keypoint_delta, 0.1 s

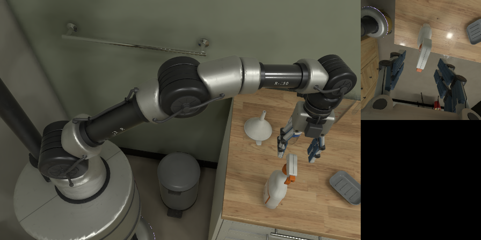R 322 744 414, -3 99 -16, 98 0 -19, 72. Camera 1069, 0 82 57, 100 0 0

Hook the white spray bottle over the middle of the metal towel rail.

R515513514491490467489490461
